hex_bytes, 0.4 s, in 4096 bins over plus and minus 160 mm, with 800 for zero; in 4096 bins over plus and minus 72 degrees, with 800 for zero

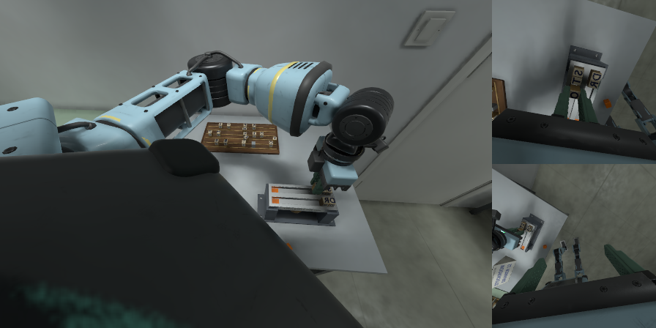R 315 85 -15, 0 100 0, 65 0 -76, 110. L 181 363 220, 0 100 0, -7 0 -100, 17. Base. Head 50 51. Camera 479, 0 78 63, 100 0 0

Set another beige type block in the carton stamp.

80080080080080080000080480382D800800800FFF800800800800800
